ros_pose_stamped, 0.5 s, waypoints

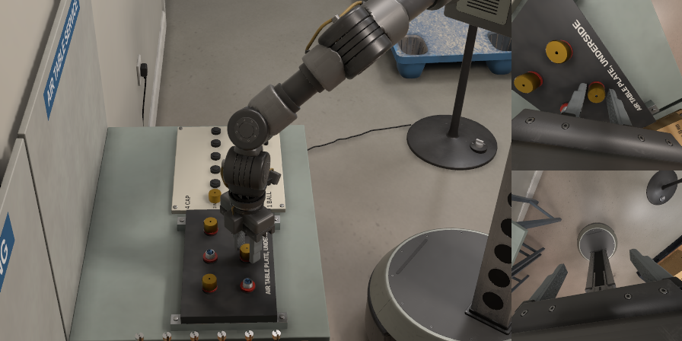R 310 -65 1236, 0 0 -100, 0 -100 0, 110. L 187 822 915, 0 0 -100, -98 22 0, 36. Camera -546 1775 2088, 47 -62 -63, -80 -60 1
right_pose: {position: {x: 0.3099, y: -0.0651, z: 1.2362}, orientation: {x: 1.000, y: -0.001, z: 0.000, w: 0.000}}
right_gripper: {position: 0.1100}
left_pose: {position: {x: 0.1874, y: 0.8222, z: 0.9148}, orientation: {x: -0.624, y: 0.781, z: -0.001, w: 0.001}}
left_gripper: {position: 0.0362}

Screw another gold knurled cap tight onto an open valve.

right_pose: {position: {x: 0.3099, y: -0.0655, z: 1.2362}, orientation: {x: 1.000, y: -0.001, z: 0.000, w: 0.000}}
left_pose: {position: {x: 0.1871, y: 0.8216, z: 0.9151}, orientation: {x: -0.944, y: 0.330, z: 0.000, w: -0.003}}
